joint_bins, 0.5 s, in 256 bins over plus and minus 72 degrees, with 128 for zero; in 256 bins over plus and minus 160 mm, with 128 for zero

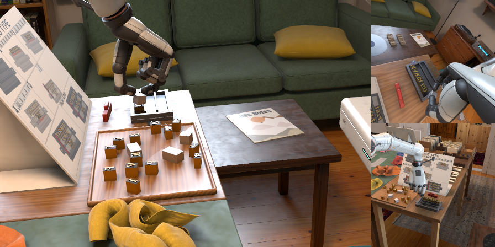R joints 3 38 75 -50 105 111, 649 -98 64, 15 10 -98, -78 -59 -18, 6, tips 24 47 155, 25 85 157, 9 64 89, -14 61 80, -31 60 72. Torso joints 431. Camera 503 997 474, 4 -91 -40, -100 -2 -5

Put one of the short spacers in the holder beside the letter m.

147 138 112 130 141 140 0 128 128 128 128 128 128 128 128 128 128 128 128 128 128 128 128
